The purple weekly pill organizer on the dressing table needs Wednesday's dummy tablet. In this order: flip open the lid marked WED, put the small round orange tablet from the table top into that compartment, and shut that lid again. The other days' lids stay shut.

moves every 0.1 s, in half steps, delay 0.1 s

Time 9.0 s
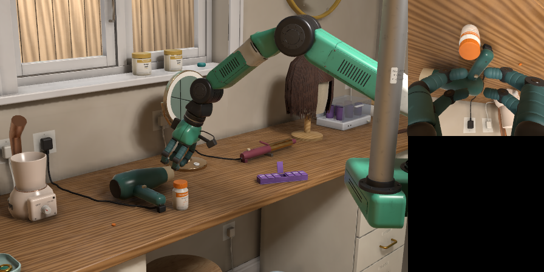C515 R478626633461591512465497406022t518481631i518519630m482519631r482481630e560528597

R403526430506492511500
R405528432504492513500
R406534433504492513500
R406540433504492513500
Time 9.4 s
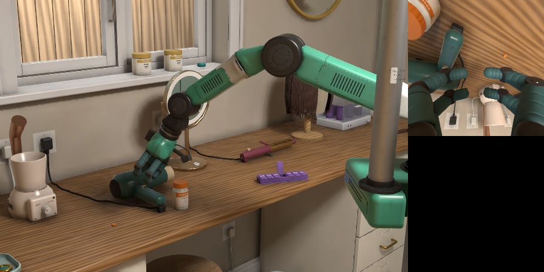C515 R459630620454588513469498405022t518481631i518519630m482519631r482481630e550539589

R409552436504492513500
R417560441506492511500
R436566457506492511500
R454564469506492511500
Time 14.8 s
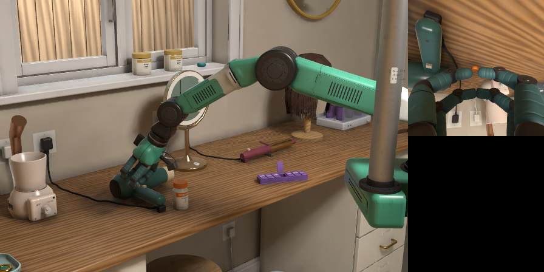C515 R452631618452586517458495409006t518488631i518510631m482506630r482493630e546547585

R596474574491520489500m500497499r500503499
R596478574491520489500i500496498m500498499r500502499
R598482574490522490500
R598486574490522490500
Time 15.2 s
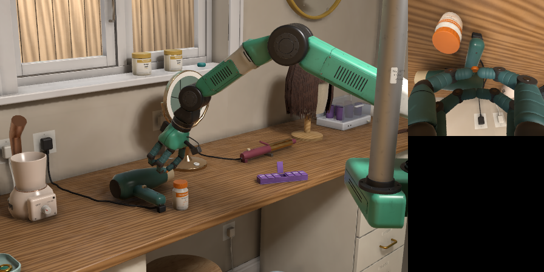C515 R471627632459590518446493416006t518488631i518510631m482506630r482493630e555533593

R597490575491522489500
R597494575493520490500
R600496575493520490500
R600498575493522490500
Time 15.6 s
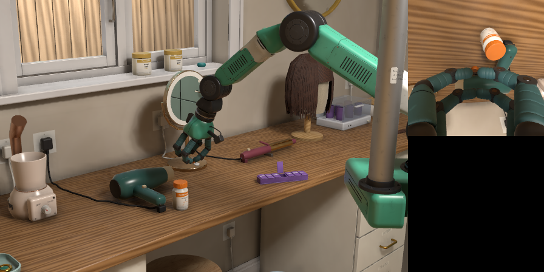C515 R491625646468593518434492425006t518488631i518510631m482506630r482493630e564525601

R598500577491522489500
R598504574490520490500
R600506575490520490500
R601508577493522490500
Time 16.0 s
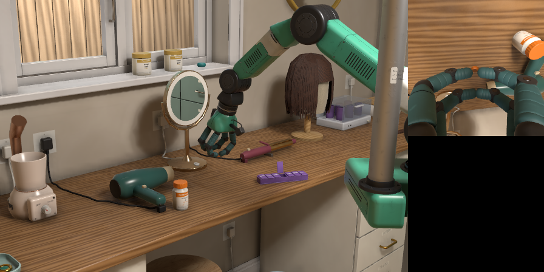C515 R511625661476596516424492436006t518488631i518510631m482506630r482493630e572522610

R600512575493522490500
R600516575493522490500
R598520574490520490500
R596522574490520490500
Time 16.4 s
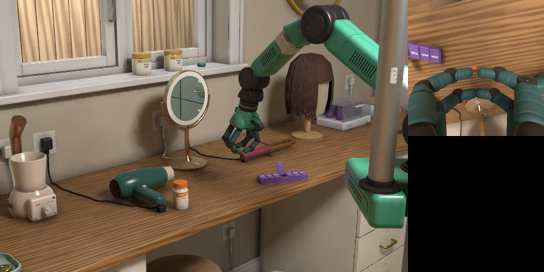C515 R531628676484598514415493449006t518488631i518510631m482506630r482493630e581523619

R598528574493522490500
R597532573493522490500
R595540571493522490500
R591546570493520490500
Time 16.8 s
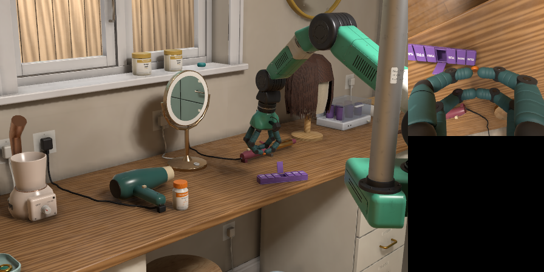C515 R550633689492599510408496462006t518488631i518510631m482506630r482493630e588528629

R578548560493518490500
R564548549493516493500
R537548528
R517548508
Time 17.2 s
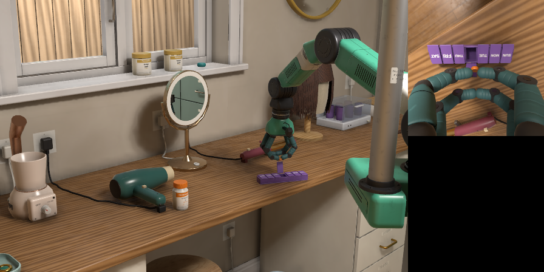C515 R565643700498600505404499473006t518488631i518510631m482506630r482493630e594539639

R503546494501500499500
R501542490
R501534490
R501522493
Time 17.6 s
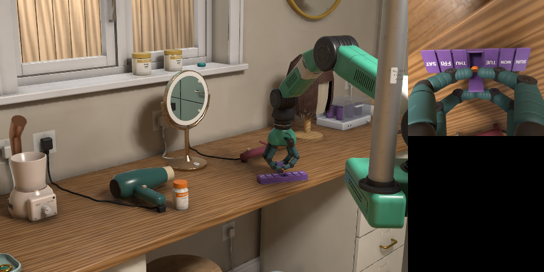C515 R566650700499600505404500473006t518488631i518510631m482506630r482493630e594544641

R501510496
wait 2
R500500500
hold
Rt500502499i500498499m500499499r500501499
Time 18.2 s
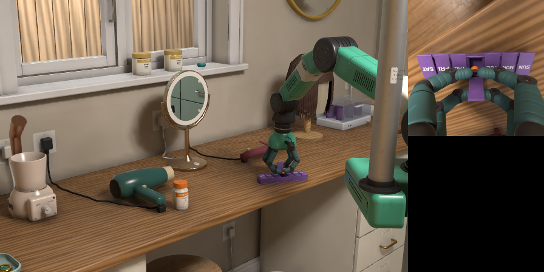C515 R566653699499600505404500473006t518488631i518510631m482506630r482493630e594545642

Rt500499500i500499500m500499500r500501500
Rt500498500i500502500m500502500r500498500
Rt500495500i500505500m500504500r500496500
Rt500494500i500507500m500510500r500491500
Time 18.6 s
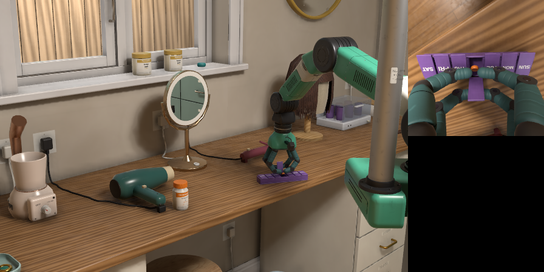C515 R566653699499600505404500473008t518487631i518511631m482507630r482492630e594545642

Rt500496500
Rr500493501
hold
hold
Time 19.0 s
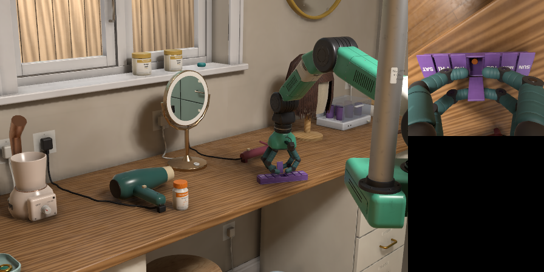C515 R566653699499600505404500473019t518482631i518517631m482516630r482484630e594545642

hold
Rt500501500
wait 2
R500490503496500499500t500506500i500494500m500495501r500505500
R500482503493500499500
R499476504491500497500m500495500r500505500
R500476503491500497500t500503500i500494500m500494500r500505500
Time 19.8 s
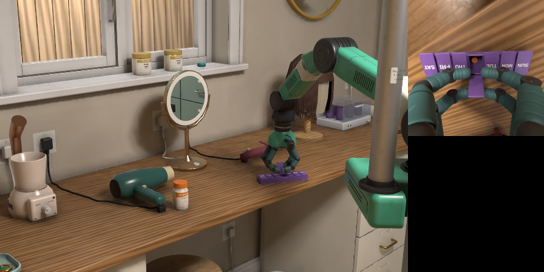C515 R566652699499600503404500473011t518487631i518514631m482514631r482486631e594546642

R500478497489500497500t500503500i500494500m500494500r500505500
R503484491489500497500t500503500i500494500m500495500r500505500
R505492483t500504499i500495499m500495499r500505499
R508496474t500504499r500505499
